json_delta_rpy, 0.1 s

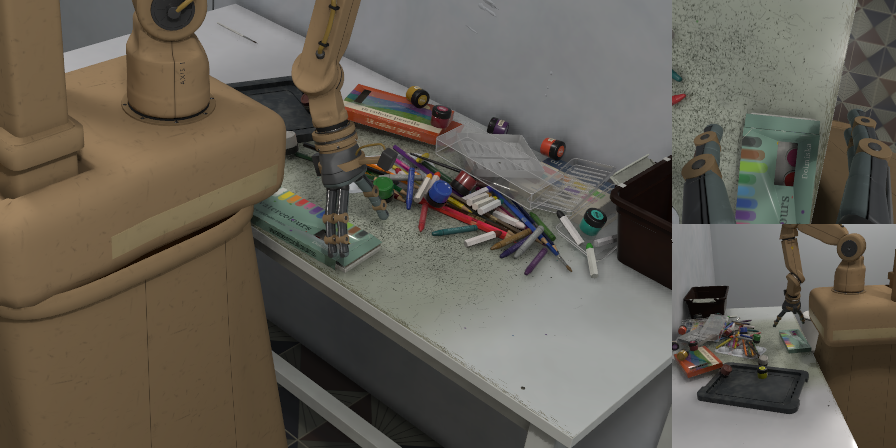R 247 -189 52, 6 -41 -91, -97 -23 4, 106, tips 0 -64 122, 10 62 123, -10 63 123. Camera -693 -988 876, 62 56 -55, 70 -71 8

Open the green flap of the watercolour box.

{"arm": {"position": {"x": 0.5, "y": 0.4, "z": -0.2}, "rotation": {"roll": 0.0, "pitch": 0.2, "yaw": -0.4}}}
